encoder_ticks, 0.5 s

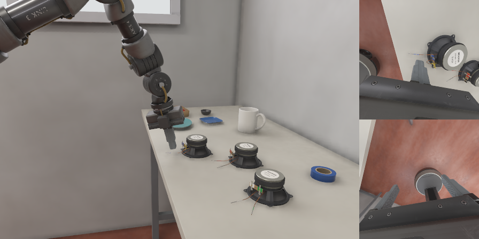R joints 135 -17 -129 74 -46 54 -172, 523 68 1061, 0 0 -100, 0 -100 0, 110. L joints 138 40 125 101 19 11 61, 329 725 877, 16 18 -97, 88 42 22, 0. Torso joints 664. Camera 790 45 1192, -52 81 -27, 84 54 1
3579,1856,578,2894,1521,2664,89,110,3621,2509,3473,3192,2259,2172,2741,0,664

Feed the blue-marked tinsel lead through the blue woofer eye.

3578,1855,578,2893,1521,2664,89,110,3727,2575,3514,3154,2119,2267,3280,9,664
